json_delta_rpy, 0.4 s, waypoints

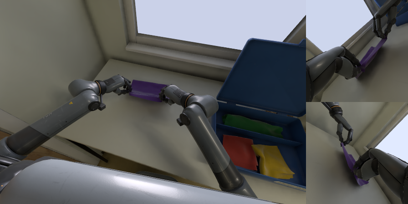R 488 22 881, 27 31 -91, 60 69 42, 0, tips 16 45 121, 24 58 124, 6 57 125, -13 51 121. L 508 213 881, 33 -25 -91, -73 54 -41, 0, tips 17 -43 121, 24 -58 125, 6 -55 124, -13 -51 121. Base. Head 10 56. Camera 120 13 1399, 55 10 -83, 17 -99 0

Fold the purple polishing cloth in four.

{"right": {"position": {"x": -25.5, "y": 0.6, "z": -20.0}, "rotation": {"roll": -0.7, "pitch": 0.4, "yaw": 1.1}, "thumb": {"thumb_x": 4.0, "thumb_y": 17.7, "thumb_z": -8.1}, "index": {"index_x": -0.9, "index_y": -12.3, "index_z": -5.3}, "middle": {"middle_x": 0.0, "middle_y": -7.9, "middle_z": -4.0}, "ring": {"ring_x": -0.1, "ring_y": -0.1, "ring_z": 0.0}}, "left": {"position": {"x": -26.3, "y": 5.5, "z": -20.0}, "rotation": {"roll": -0.1, "pitch": -0.1, "yaw": 0.0}, "thumb": {"thumb_x": 2.8, "thumb_y": -18.2, "thumb_z": -8.2}, "index": {"index_x": -1.0, "index_y": 16.1, "index_z": -6.3}, "middle": {"middle_x": 0.0, "middle_y": 6.5, "middle_z": -3.2}, "ring": {"ring_x": -0.2, "ring_y": -0.8, "ring_z": 0.1}}, "head": {"pan": -0.4, "tilt": 0.2}}
